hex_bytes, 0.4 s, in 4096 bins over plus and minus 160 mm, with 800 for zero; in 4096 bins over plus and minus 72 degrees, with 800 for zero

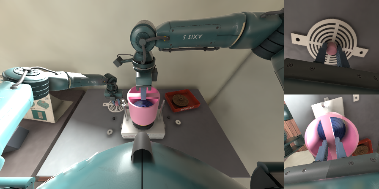R 5 278 270, 0 100 0, 0 0 100, 20. L -183 536 433, 0 100 0, 100 0 0, 26. Base. Head 0 46. Camera 557, 0 72 70, 100 0 0

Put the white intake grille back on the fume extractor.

7FD801A68800800800FE7800800800800800800FFF800800800800800
